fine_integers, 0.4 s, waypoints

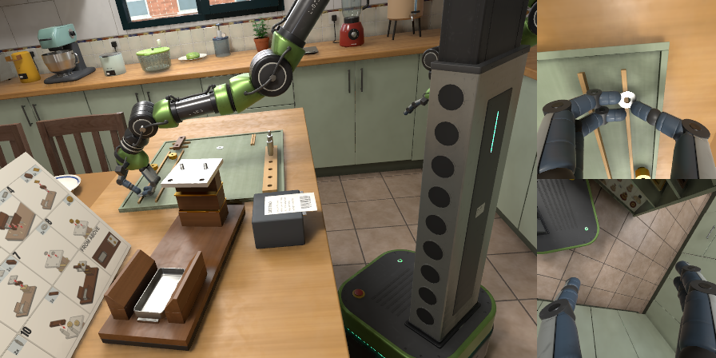R 151 -223 856, 42 -2 -91, 91 -4 42, 126, tips 0 -75 146, 12 74 147, -12 74 147. L 435 739 876, 0 0 -100, 75 66 0, 7, tips 0 14 129, 12 -15 131, -12 -7 130. Base. Camera -565 978 1386, 73 -50 -47, -61 -78 -11
15116,-22318,85593,20253,19285,4227,12610,0,-7487,14558,1152,7370,14671,-1151,7370,14671,43463,73853,87578,-12939,-28593,-58,736,0,1366,12902,1152,-1486,13081,-1152,-674,12955,0,0,0

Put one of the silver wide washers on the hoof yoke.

15112,-22318,85594,20250,19282,4231,12610,0,-7483,14560,1151,7360,14675,-1152,7360,14675,43502,73846,89000,-12938,-28592,-57,0,0,1106,12759,1152,-1162,12955,-1151,-713,12934,-13,15,0
